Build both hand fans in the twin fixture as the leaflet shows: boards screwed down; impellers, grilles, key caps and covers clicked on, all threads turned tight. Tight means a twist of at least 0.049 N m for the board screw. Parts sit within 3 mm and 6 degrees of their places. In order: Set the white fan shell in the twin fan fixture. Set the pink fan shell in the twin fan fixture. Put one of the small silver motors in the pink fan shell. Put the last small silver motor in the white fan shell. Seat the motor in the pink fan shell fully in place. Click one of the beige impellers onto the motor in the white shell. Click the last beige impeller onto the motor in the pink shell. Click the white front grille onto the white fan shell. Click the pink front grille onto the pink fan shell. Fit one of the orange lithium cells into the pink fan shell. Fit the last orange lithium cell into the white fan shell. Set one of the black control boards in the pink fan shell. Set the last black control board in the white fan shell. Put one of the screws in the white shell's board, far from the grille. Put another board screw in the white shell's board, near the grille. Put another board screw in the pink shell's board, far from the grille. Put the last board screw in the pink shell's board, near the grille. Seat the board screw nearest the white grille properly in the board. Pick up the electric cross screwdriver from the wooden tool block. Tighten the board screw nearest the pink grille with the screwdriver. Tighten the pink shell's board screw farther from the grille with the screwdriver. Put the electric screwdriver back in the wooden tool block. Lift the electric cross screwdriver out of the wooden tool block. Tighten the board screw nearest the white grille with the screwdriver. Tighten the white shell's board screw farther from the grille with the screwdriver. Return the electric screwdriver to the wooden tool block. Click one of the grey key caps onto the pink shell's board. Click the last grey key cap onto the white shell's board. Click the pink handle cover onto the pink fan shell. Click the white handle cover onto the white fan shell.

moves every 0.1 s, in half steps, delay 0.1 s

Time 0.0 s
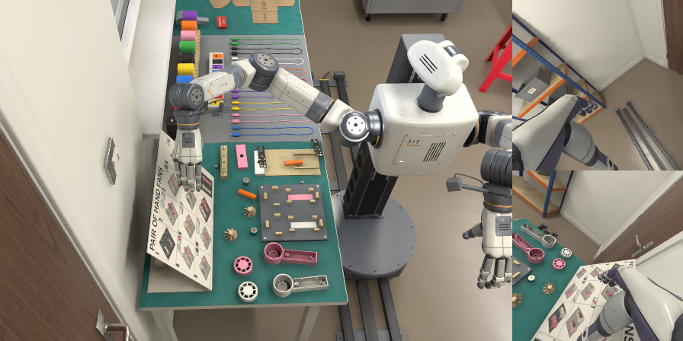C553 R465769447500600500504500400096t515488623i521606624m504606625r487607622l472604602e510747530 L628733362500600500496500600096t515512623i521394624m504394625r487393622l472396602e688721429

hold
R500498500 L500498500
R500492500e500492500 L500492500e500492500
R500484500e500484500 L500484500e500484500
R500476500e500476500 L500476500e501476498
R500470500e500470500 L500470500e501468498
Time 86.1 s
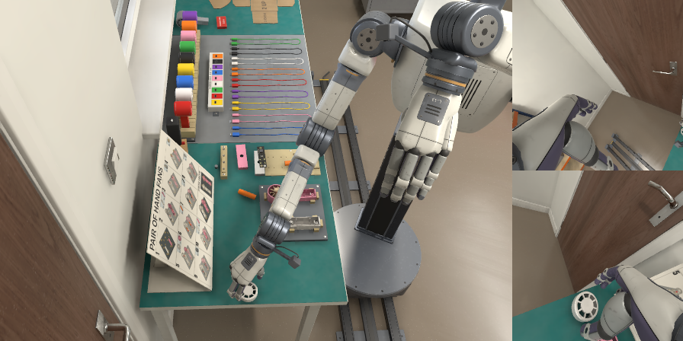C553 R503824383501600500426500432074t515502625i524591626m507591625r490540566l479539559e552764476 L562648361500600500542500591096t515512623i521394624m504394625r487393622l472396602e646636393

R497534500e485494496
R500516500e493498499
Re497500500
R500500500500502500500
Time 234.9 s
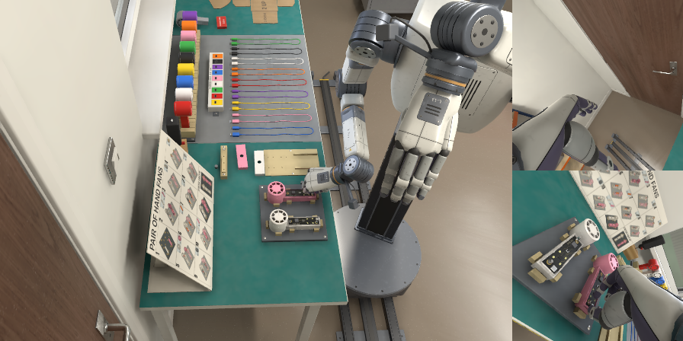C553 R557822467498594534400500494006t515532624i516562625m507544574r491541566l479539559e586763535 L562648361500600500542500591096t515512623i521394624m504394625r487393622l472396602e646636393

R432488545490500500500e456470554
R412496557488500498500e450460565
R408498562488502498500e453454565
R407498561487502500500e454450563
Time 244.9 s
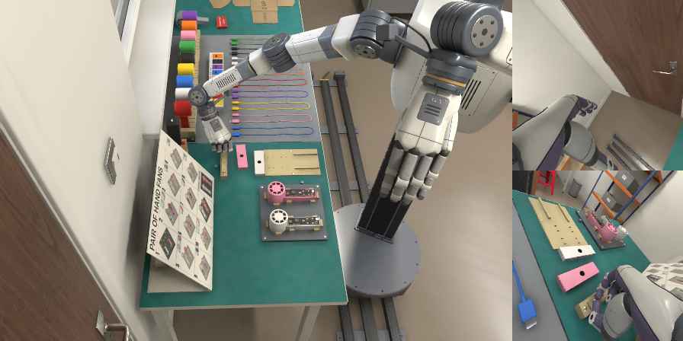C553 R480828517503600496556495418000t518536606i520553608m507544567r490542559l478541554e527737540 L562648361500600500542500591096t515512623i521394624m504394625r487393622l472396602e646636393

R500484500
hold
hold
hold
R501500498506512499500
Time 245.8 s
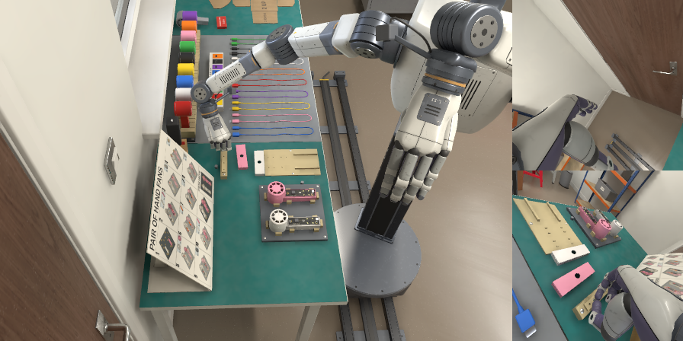C553 R479826517502600503544502410000t518536606i520553608m507544567r490542560l478540555e530734548 L561648361500600500542500591096t515512623i521394624m504394625r487393622l472396602e646636393

R501498493528560513500e525464549
R501500493529560516500
R502502491527560517500
R500500490525558520500e509474523
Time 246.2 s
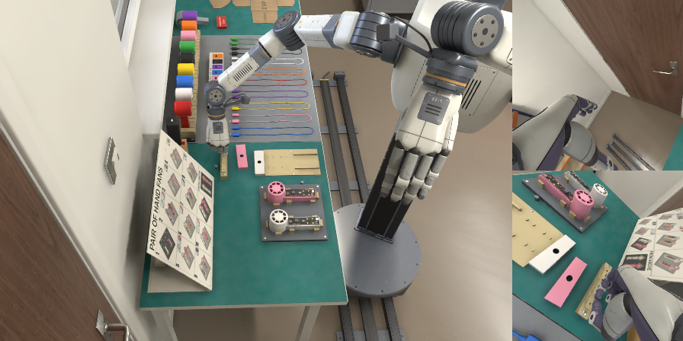C553 R480826516499597523505523403000t518536606i520553608m507544567r490542560l478540555e535727557 L562647362500600500542500591096t515512623i521394624m504394625r487393622l472396602e646636393

R500500490524554522500e516494515
R502500491524552525500e528520507
R501500493524552527500
R498500493524552530500
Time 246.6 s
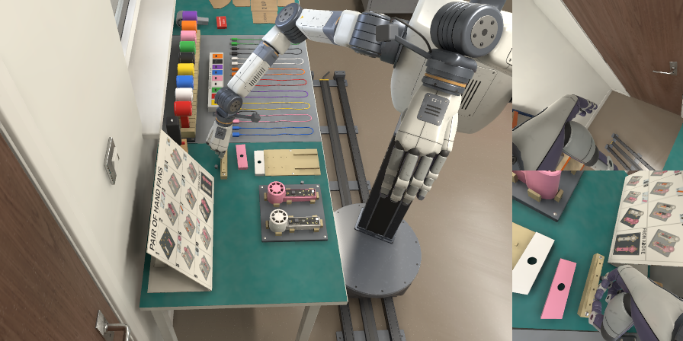C553 R480826515497592540465537414000t518536606i520553608m507544567r490542560l478540555e538725561 L562648361500600500542500591096t515512623i521394624m504394625r487393622l472396602e646636393

R498502493526552534500
R498502493527552537500
R499502494527550540500t500502499
R499502494527548543500t500504499i500496498m500500499r500500499l501500499
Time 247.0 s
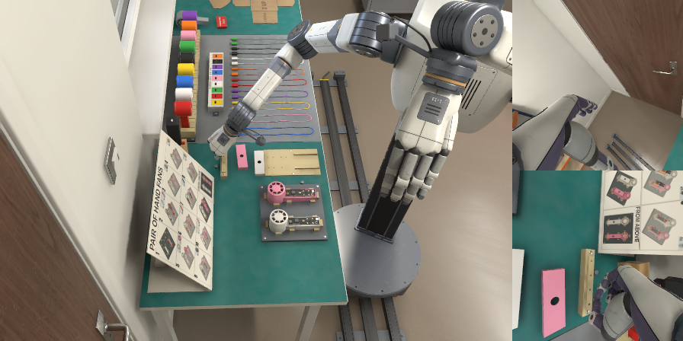C553 R480825514495583556430537439000t518536606i520553608m507544567r490542560l478540555e549740556 L562648362500600500542500591096t515512623i521394624m504394625r487393622l472396602e646636393

R501502493527546546500
R501504493526544547500m500500498r500501498l500500498
R499504494525542549500
R499504494525538549500i501495497m500500498r500501498l500501499
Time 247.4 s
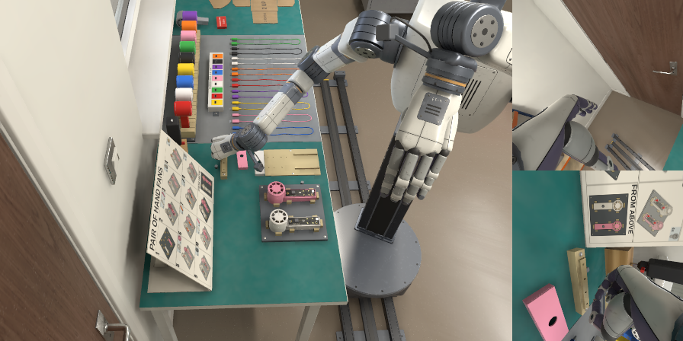C553 R480825513492570571406519470000t518537606i519553608m507544566r490542559l479541554e558755544 L562648361500600500542500591096t515512623i521394624m504394625r487393622l472396602e646636393

R499504494525534546500
R499510494518524535500
R500520497511514522500
R500520500505506509500
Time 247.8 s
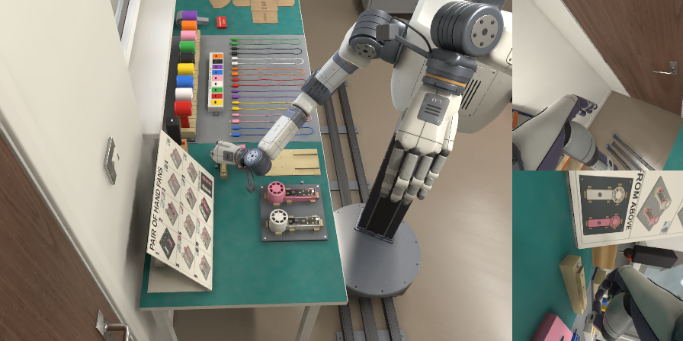C553 R479826512491556582400492494000t518537606i519553608m507544565r490543558l478541552e560763529 L562648361500600500542500591096t515512623i521394624m504394625r487393622l472396602e646636393

hold
hold
R502500501
hold
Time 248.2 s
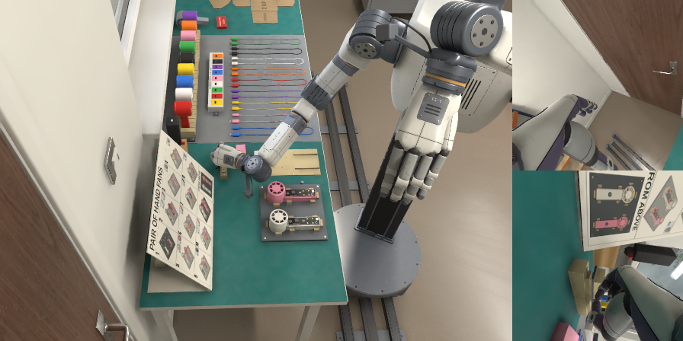C553 R479828512491554584401488497000t518537606i519553608m507544564r490543558l478541552e559764525 L562648362500600500542500591096t515512623i521394624m504394625r487393622l472396602e646636393

R500502500
R499506502
R499508502
hold
R500502500
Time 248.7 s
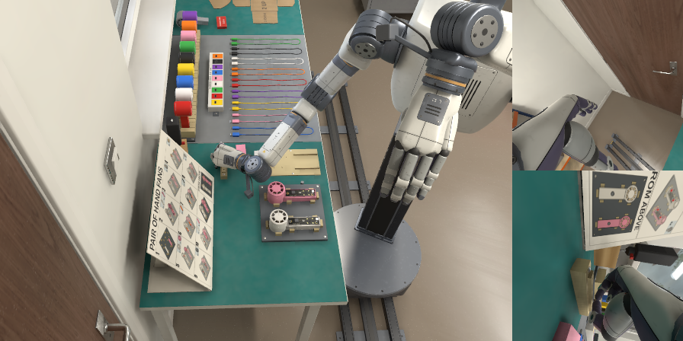C553 R479829513491554584401488497000t518537606i519553608m507544564r490543558l478541552e559764525 L562648361500600500542500591096t515512623i521394624m504394625r487393622l472396602e646636393

hold
hold
R501500498
hold
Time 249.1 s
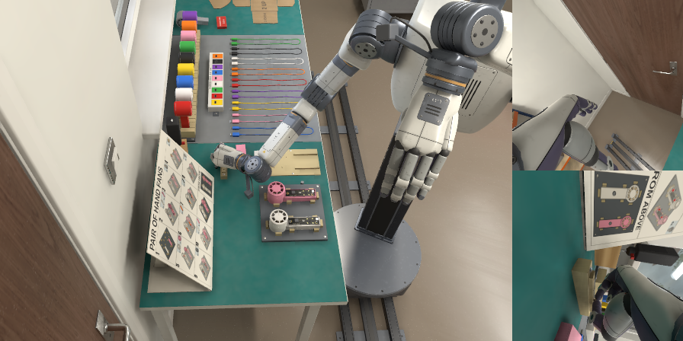C553 R479829513491554584401488497000t518537606i519553608m507544564r490543558l478541552e559764525 L562648361500600500542500591096t515512623i521394624m504394625r487393622l472396602e646636393

hold
hold
R498502499
hold
R500502500
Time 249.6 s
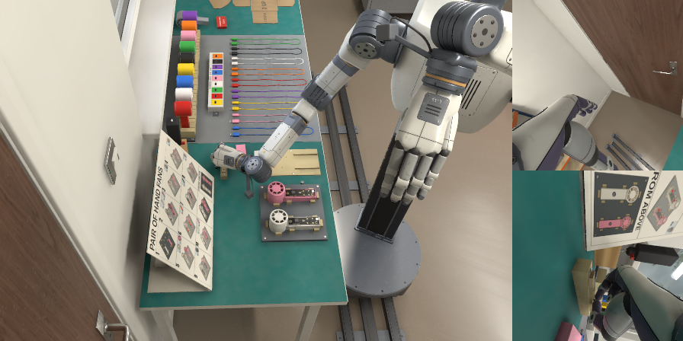C553 R479829513491554584401488497000t518537606i519553608m507544564r490543558l478541552e559764525 L562648361500600500542500591096t515512623i521394624m504394625r487393622l472396602e646636393

hold
hold
hold
R500502500
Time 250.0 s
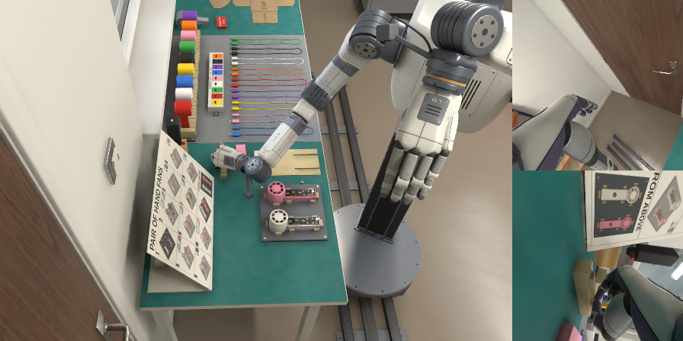C553 R479829512491554584401488497000t517537606i519553608m507544564r490543558l478541552e559765525 L562648361500600500542500591096t515512623i521394624m504394625r487393622l472396602e646636393

hold
hold
R499502502500500497500
R499502502501500493500
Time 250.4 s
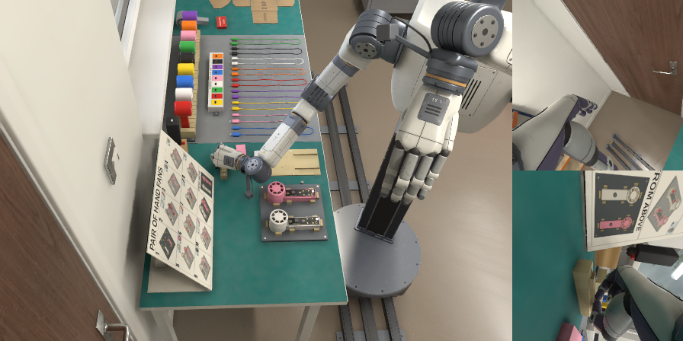C553 R479830512491554584401488497000t517537606i519553608m507544564r490543558l478541552e559765525 L562648361500600500542500591096t515512623i521394624m504394625r487393622l472396602e646636393

R499502502500500490500
R499502502502500488500
hold
R499502502
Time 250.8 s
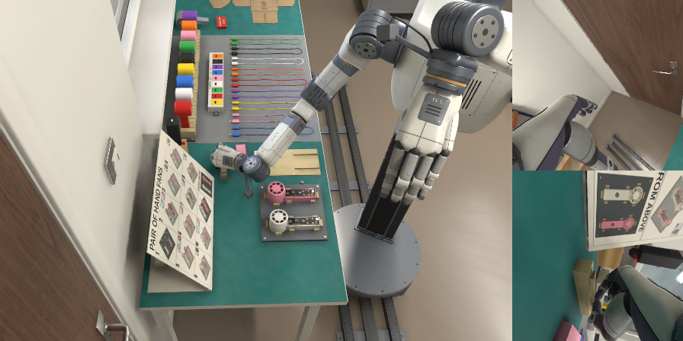C553 R479830512494554584400494497000t517537606i519553608m507544564r490543558l478541552e559764525 L562648361500600500542500591096t515512623i521394624m504394625r487393622l472396602e646636393

hold
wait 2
R499500502
hold
hold
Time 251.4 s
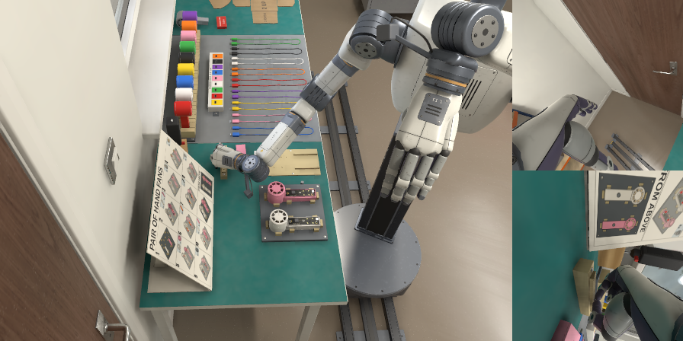C553 R479830512495554584400495497000t517537606i519553608m507544564r490543558l478541552e558764525 L562648361500600500542500591096t515512623i521394624m504394625r487393622l472396602e646636393

hold
Rt501503499i501496498
Rt500501499i500499499
Rt500499500i500501500
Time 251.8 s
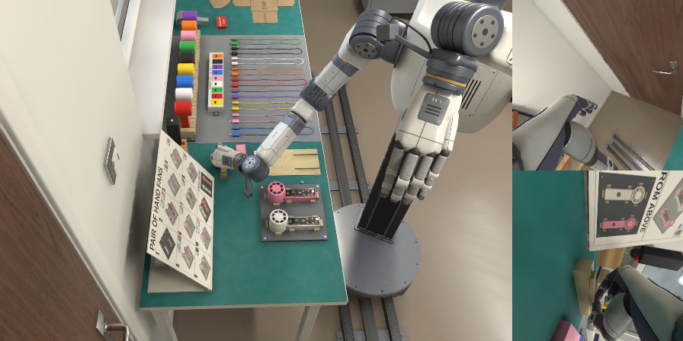C553 R479829513495554584400495497000t518537606i519553608m507544564r490543558l478541552e558764525 L562648361500600500542500591096t515512623i521394624m504394625r487393622l472396602e646636393

Rt500497500i500503500
Rt500494500i499505500
Rt500494501i499509500m500499504r500498503l500498502
Rt500496500i499507499m500500506r500498504l500499504
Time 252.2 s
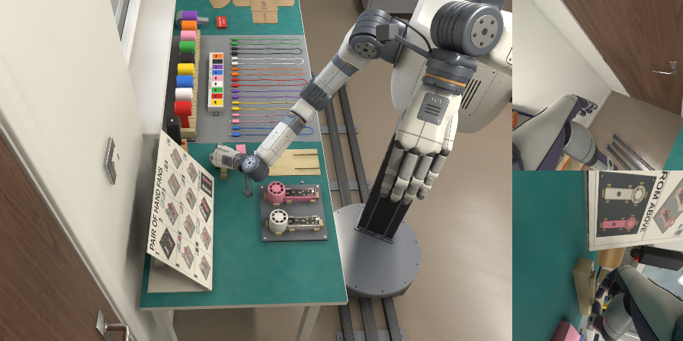C553 R479830513495554584400495497003t517533606i518557608m507544565r490543558l478541552e558764525 L562648361500600500542500591096t515512623i521394624m504394625r487393622l472396602e646636393

Rt500499500i500503499m500499507r500500504
Rt500502500m499500506r500500504l500500503
Ri500499500
R500498500t500502500l500500502
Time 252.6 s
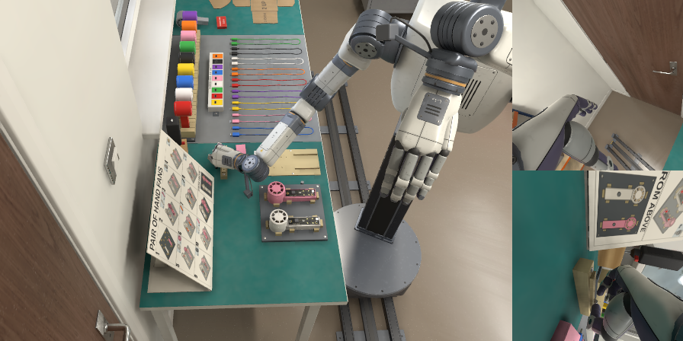C553 R479830513495554584400495497006t517531607i518562608m506543573r490541563l478540557e558764525 L562648361500600500542500591096t515512623i521394624m504394625r487393622l472396602e646636393

R500496500r500500502
R500494500m500500501
hold
R500498500r500499501l501499501
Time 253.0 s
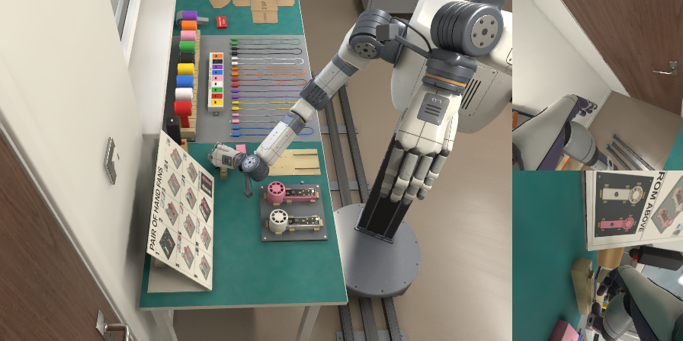C553 R479829513495554584400495497005t517533606i518562608m506543574r490541565l478540558e558764525 L562648361500600500542500591096t515512623i521394624m504394625r487393622l472396602e646636393

hold
hold
R500482500496500499500t500498500i500501500
R500466500488500498500
R502464501468500498500e515484551
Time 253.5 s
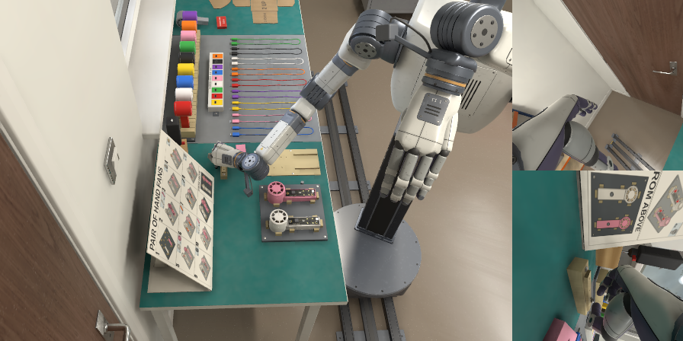C553 R479827512495555583400496497006t517532606i518562608m506543574r490540566l479539559e559764526 L561648361500600500542500591096t515512623i521394624m504394625r487393622l472396602e646636393

R503476500451500496500
R502482501440498495500
R502484501437498495500
R503486503436498497500
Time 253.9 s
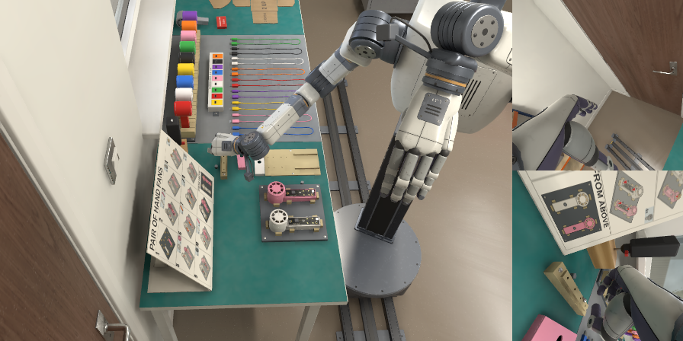C553 R480823512496580560400498497007t517531606i518563608m506543574r490540566l479539559e563760537 L562648361500600500542500591096t515512623i521394624m504394625r487393622l472396602e646636393

R502486501436500497500
R502488504437500495500
R500488503441498496500
R500492503453498498500e514468543
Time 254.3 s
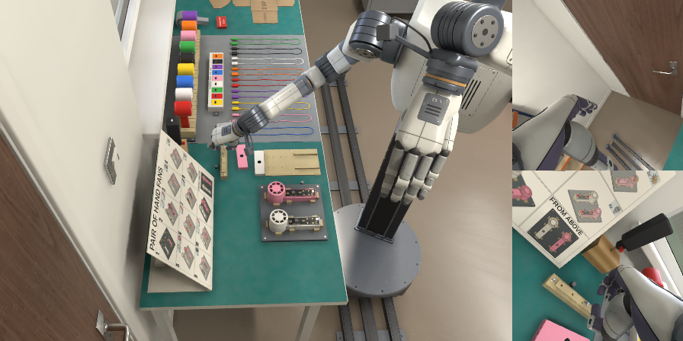C553 R480821511499598521400500497007t517531606i518563608m506543574r490540566l479539559e571755547 L562648361500600500542500591096t515512623i521394624m504394625r487393622l472396602e646636393

R502494501467500499500
R500498500483500499500
R500500500493500499500
hold
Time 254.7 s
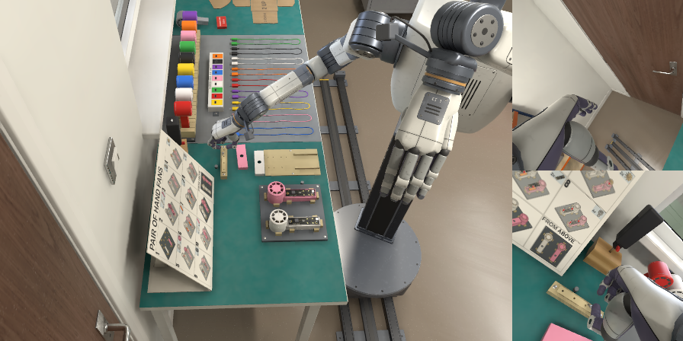C553 R480820510500600500400500497007t517531606i518563608m506543574r490540566l479539559e573750554 L562648362500600500542500591096t515512623i521394624m504394625r487393622l472396602e646636393

hold
hold
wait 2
R501502498
hold
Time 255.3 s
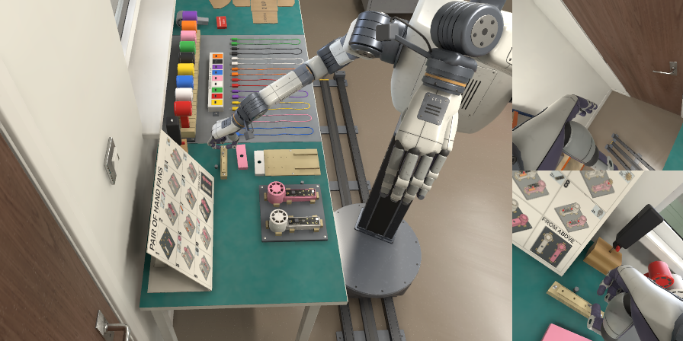C553 R480820510500600500400500497007t517531606i518563608m506543574r490540566l479539559e573750554 L562648361500600500542500591096t515512623i521394624m504394625r487393622l472396602e646636393

hold
hold
R498508506502504501500t500501500
R498518509500510503500
R498524512499514504500
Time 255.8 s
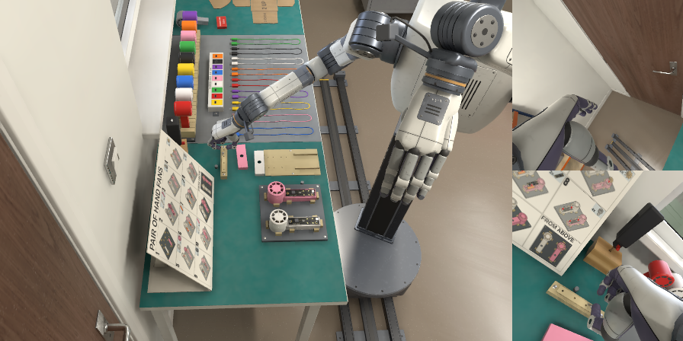C553 R480821510499600501400499498007t517531606i518563608m506543574r490540566l479539559e573751553 L562648361500600500542500591096t515512623i521394624m504394625r487393622l472396602e646636393

R498528512499516504500
R497528513501516506500
R496528512501516506500
R497524510500512503500
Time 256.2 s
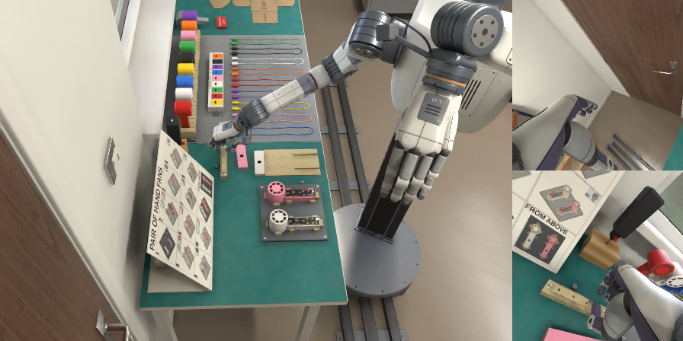C553 R479826513496600500400496509006t517532606i518563608m506543574r490540566l479539559e576755548 L562648361500600500542500591096t515512623i521394624m504394625r487393622l472396602e646636393

R499520504
R500518503502502501500
R500516500
R500510500
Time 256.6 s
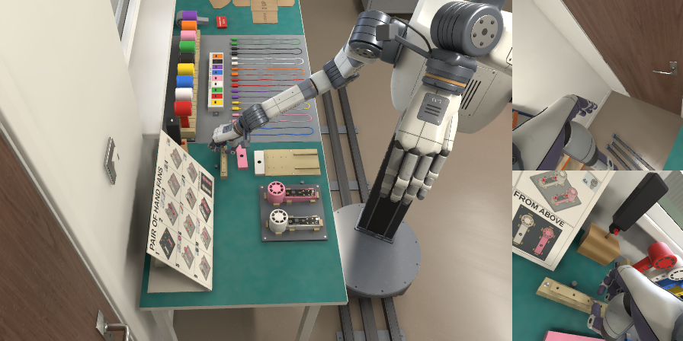C553 R479830514495600501401495513006t517532606i518563608m506543574r490540566l479539559e578758544 L562648361500600500542500591096t515512623i521394624m504394625r487393622l472396602e646636393

hold
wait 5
R499498502
hold
hold
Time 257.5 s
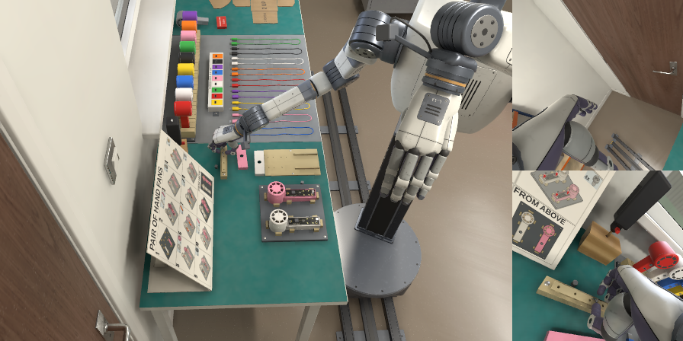C553 R479831514495600501401495513006t517532606i518563608m506543574r490540566l479539559e578759543 L562648361500600500542500591096t515512623i521394624m504394625r487393622l472396602e646636393

hold
R501502498
R501504498
hold
hold
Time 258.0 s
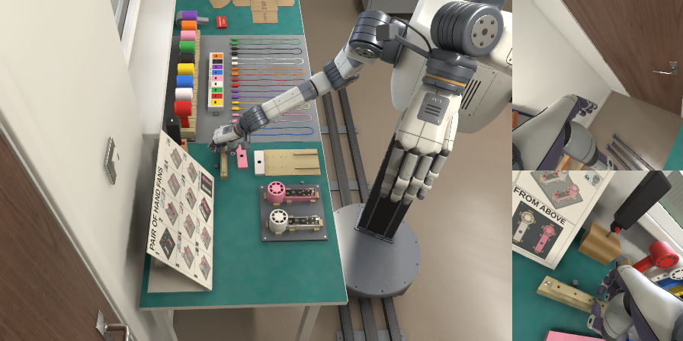C553 R479831514495600501401495513006t517532606i518563608m506543574r490540566l479539559e578759543 L562648361500600500542500591096t515512623i521394624m504394625r487393622l472396602e646636393

R500502500
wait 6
R500502500
hold
hold
Rt500504500i500495500
hold
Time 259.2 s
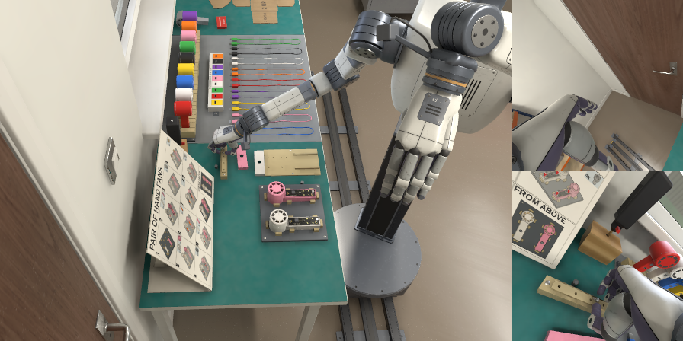C553 R479832514495600501401495513006t517532606i518563608m506543574r490540566l479539559e578759543 L562648361500600500542500591096t515512623i521394624m504394625r487393622l472396602e646636393

Ri500495500
Rt500502500i501495500
Ri501495500
Rt500502501i501495500
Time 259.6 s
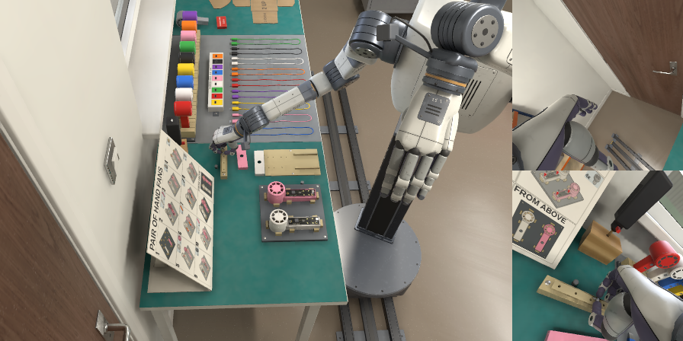C553 R479832514495600501401495513000t517536606i518557608m506543574r490540566l479539559e578759543 L562648361500600500542500591096t515512623i521394624m504394625r487393622l472396602e646636393

Rt500498500i500499499
Rt500500499i500498498m500500499r500500499l500500499
Rt501502498i500497498m500500497r500500497l500500497
Rt501503498
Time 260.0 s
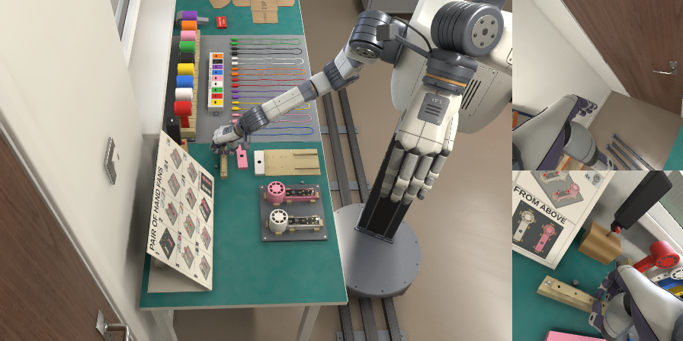C553 R479832514495600501401495513000t517535606i519555608m506543574r490540566l479539559e578759543 L562648361500600500542500591096t515512623i521394624m504394625r487393622l472396602e646636393

Rt501503499m500500497r500500497
Ri500497499m500500497r500500497l501501498
Rm500500497l501501498
Rt500503499m500500497r500500497l501501498
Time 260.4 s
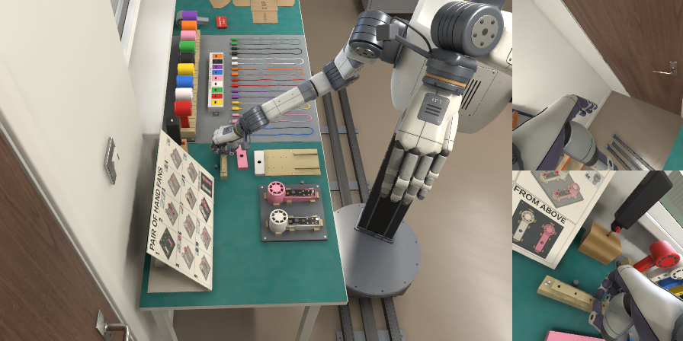C553 R479832514495600501401495513000t518536605i519554607m506543570r491540562l479539556e578759543 L562648361500600500542500591096t515512623i521394624m504394625r487393622l472396602e646636393

R500500500m500500497l500500498
R500496500
R500488500m500501497r499501498l500501498
R500478500
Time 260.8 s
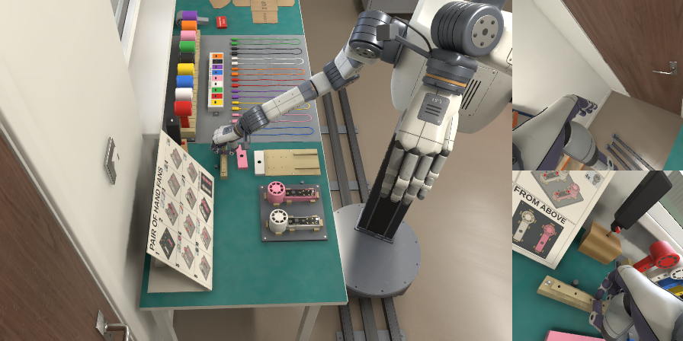C553 R479831514495600501401495513000t517536605i519553608m506543567r491540559l479540553e578759543 L562648361500600500542500591096t515512623i521394624m504394625r487393622l472396602e646636393

R500478500
Rr500502499
hold
hold
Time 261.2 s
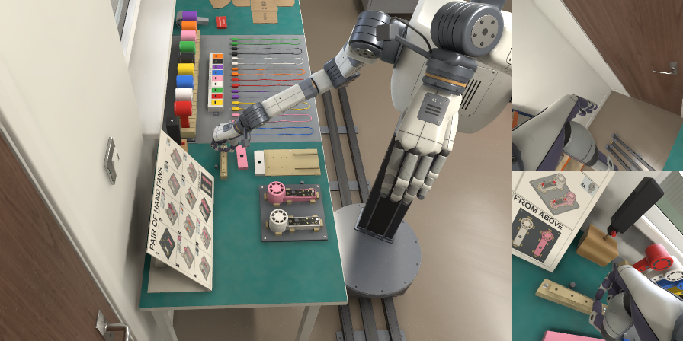C553 R479828514495600501401495513000t517536606i519553608m506544565r490541558l479541552e578758545 L562648361500600500542500591096t515512623i521394624m504394625r487393622l472396602e646636393

hold
hold
R500498497510500500500
R499496494523498501500
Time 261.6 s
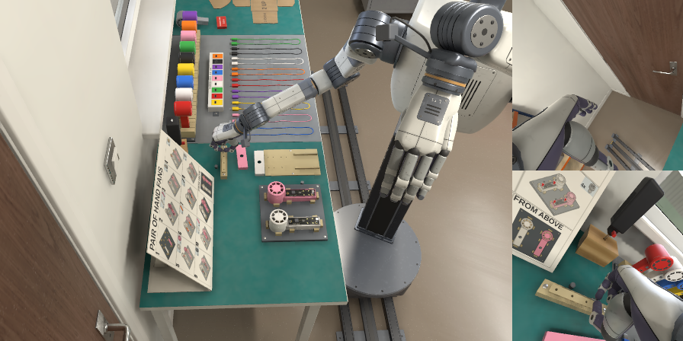C553 R479828514495600502401495513000t517536606i519553608m506544565r490542557l479541552e578758544 L562648361500600500542500591096t515512623i521394624m504394625r487393622l472396602e646636393

R502498491541496500500e486516473
R502498491555494499500
R499498489564494498500
R500498490567494498500
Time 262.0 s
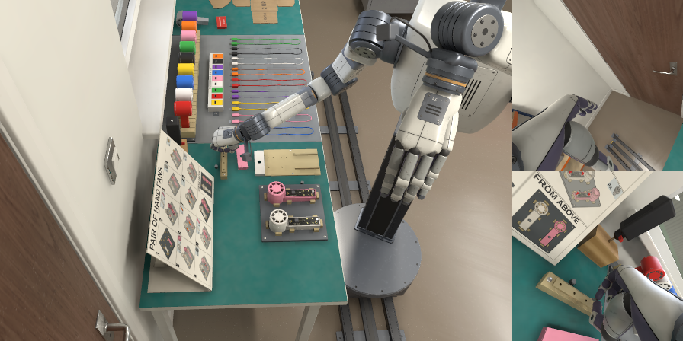C553 R479827513494595531401492508000t517536606i519553608m506544565r490542557l479541552e576761540 L562648361500600500542500591096t515512623i521394624m504394625r487393622l472396602e646636393

R500500490567494498500
R500500490565494496500
R499500492562496497500
R501502493559496497500
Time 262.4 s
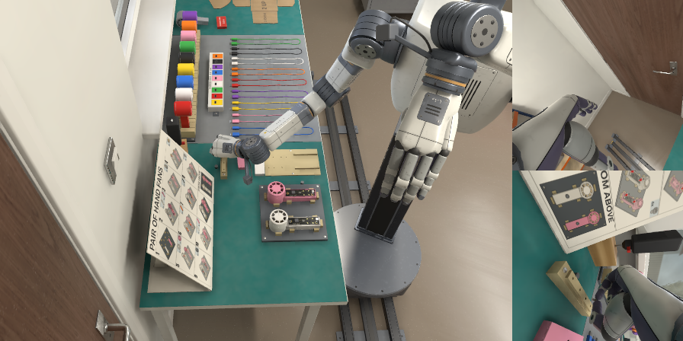C553 R479826513494572569400492500000t517536606i519553608m506544565r490542557l479541552e569765530 L562648361500600500542500591096t515512623i521394624m504394625r487393622l472396602e646636393

R501510496544498497500
R500514497527498499500
R500512500511500499500
hold
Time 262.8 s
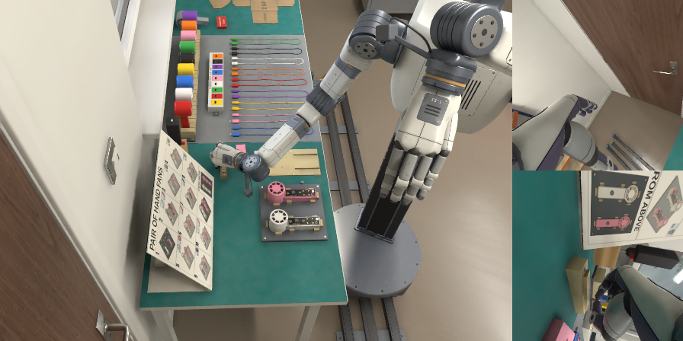C553 R479827513494551586400493496000t517536606i519553608m506544565r490542557l479541552e564767522 L561648361500600500542500591096t515512623i521394624m504394625r487393622l472396602e646636393

hold
hold
hold
R501502498
